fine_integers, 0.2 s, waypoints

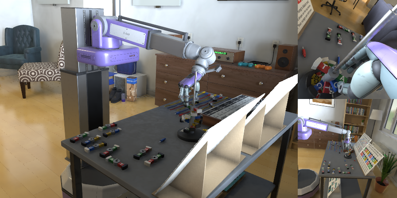R 704 -113 153, 11 -6 -99, -34 -94 2, 26, tips 14 27 122, 23 68 124, 7 67 123, -8 29 68, -17 30 60. Base. Camera 1260 -1090 525, -60 74 -31, 77 63 3
70414,-11315,15290,30452,-5343,1806,2590,1432,2654,12199,2292,6757,12350,663,6730,12324,-801,2865,6839,-1684,3033,5951,0,0,0

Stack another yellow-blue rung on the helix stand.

69039,-11898,17028,30327,-5866,1780,2883,1525,2572,12204,2341,6958,12339,657,6960,12329,-846,3112,7417,-1734,3127,6635,2,23,1
